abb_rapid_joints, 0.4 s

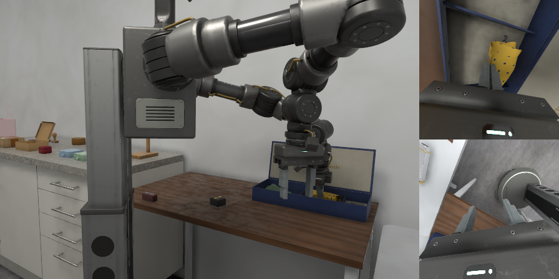R joints 104 33 -118 135 -68 -5 88, 381 -231 201, 0 0 -100, -99 -17 0, 60. L joints 79 4 -119 48 -65 -11 101, 667 217 50, 23 30 -93, 57 73 38, 2. Torso joints 806. Base. Camera 87 -941 420, 10 99 -12, 99 -10 2
T_ROB_R: MoveAbsJ [104.1,33.2,-117.7,135.2,-67.8,-5.3,88.3], vmax, fine, tool0;
T_ROB_R: g_MoveTo 59.8;
T_ROB_L: MoveAbsJ [79.4,4.0,-119.2,47.9,-64.7,-10.5,101.3], vmax, fine, tool0;
T_ROB_L: g_MoveTo 1.8;
Set_torso [805.5];
Set_base [0.0,0.0,0.0];

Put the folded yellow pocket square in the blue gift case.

T_ROB_R: MoveAbsJ [104.1,33.3,-117.7,135.2,-67.8,-5.3,88.2], vmax, fine, tool0;
T_ROB_L: MoveAbsJ [76.9,3.3,-117.6,46.4,-63.4,-8.1,100.4], vmax, fine, tool0;
T_ROB_L: g_MoveTo 14.8;
